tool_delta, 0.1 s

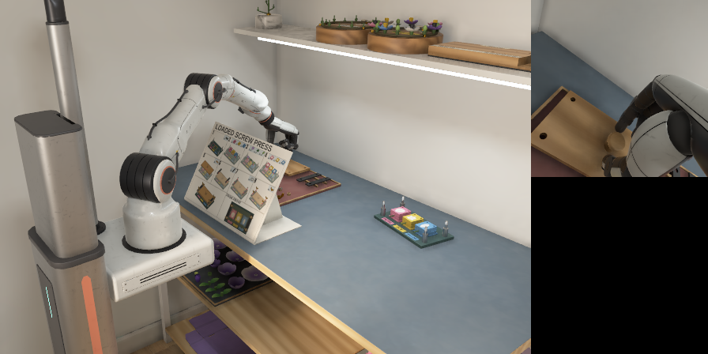R 58 747 2016, 4 100 3, 80 -5 59, 23, tips 21 35 176, 22 98 178, 9 61 105, -14 57 94, -31 56 84. Base. Camera 799, 0 38 92, 100 1 0

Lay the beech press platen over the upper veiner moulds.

R500500500500500500499t501504499i500495499m500500500r500501500l501500499 B500500500
